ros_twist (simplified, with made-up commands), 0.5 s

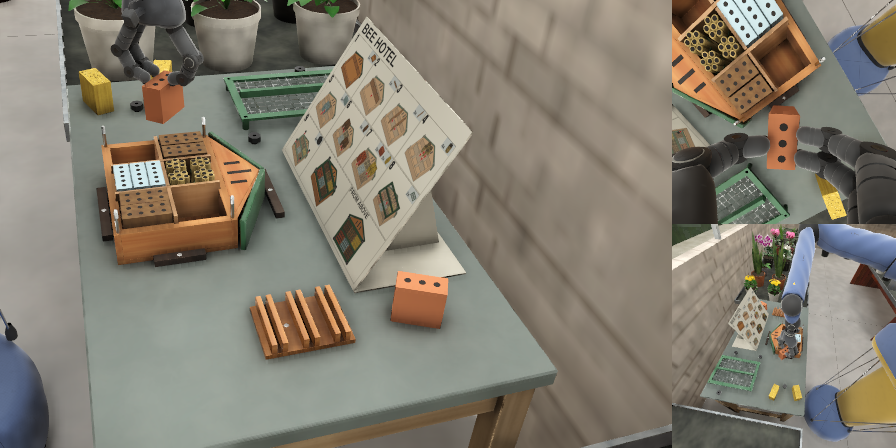R 587 -209 151, 2 -1 -100, -67 75 -2, 29, tips 0 -28 159, 15 23 161, -15 23 161. Base. Camera 282 -1409 754, 40 69 -60, 89 -45 7

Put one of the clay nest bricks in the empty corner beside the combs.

twist: {linear: {x: -0.138, y: -0.118, z: 0.008}, angular: {x: 0.04, y: -0.01, z: 1.05}}
gripper: {position: 0.014}
thumb: {thumb_x: 0.000, thumb_y: 0.002, thumb_z: -0.002}
index: {index_x: 0.000, index_y: -0.002, index_z: -0.002}
middle: {middle_x: 0.000, middle_y: -0.002, middle_z: -0.002}
cmd_vel: {linear: {x: 0.000, y: 0.000}, angular: {z: 0.000}}
